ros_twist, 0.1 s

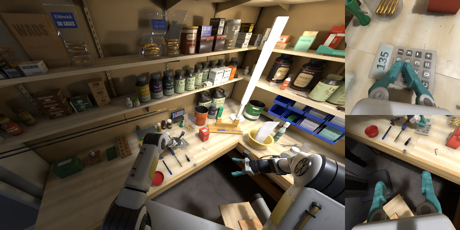R 444 -220 996, 15 72 -68, 99 -11 11, 72. L 673 129 829, 70 -21 -69, -58 -74 -35, 0. Camera 27 22 1629, 76 21 -62, 27 -96 0

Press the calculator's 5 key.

right_twist: {linear: {x: 0.000, y: 0.000, z: 0.000}, angular: {x: 0.00, y: 0.00, z: 0.00}}
right_gripper: {position: 0.072}
left_twist: {linear: {x: 0.003, y: 0.000, z: 0.075}, angular: {x: 0.00, y: 0.00, z: 0.00}}
left_gripper: {position: 0.000}
